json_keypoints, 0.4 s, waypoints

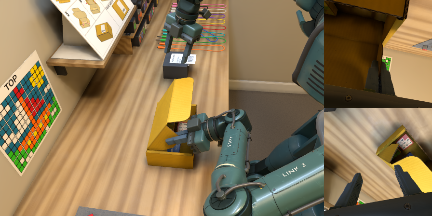R 487 -171 1057, 25 7 -97, -84 51 -18, 62. L 471 72 912, 89 2 -45, -1 100 1, 2. Base. Camera 359 587 1553, 18 -70 -69, -98 -18 -6
{"right": {"points": [457.2, -179.2, 1173.4, 521.2, -191.7, 1064.7, 452.6, -149.7, 1050.2]}, "left": {"points": [363.6, 69.3, 966.7, 470.4, 82.5, 912.4, 470.7, 60.5, 912.1]}, "base": [0.0, 0.0, 0.000]}

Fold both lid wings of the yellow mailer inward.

{"right": {"points": [466.2, -99.7, 1178.2, 522.4, -105.0, 1062.7, 434.1, -80.1, 1055.3]}, "left": {"points": [364.2, 69.6, 966.7, 470.7, 81.5, 911.7, 470.9, 61.5, 911.5]}, "base": [0.0, 0.1, 0.000]}
